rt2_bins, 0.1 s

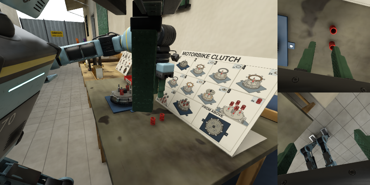R 398 -338 253, 0 0 -100, -35 -94 0, 110. L 570 58 118, -1 0 -100, 18 -98 -1, 31. Base. Camera 389 -398 307, 21 91 -36, 98 -22 1

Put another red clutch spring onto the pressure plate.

0 128 128 128 128 128 128 0 131 124 119 128 128 114 182 128 128 128
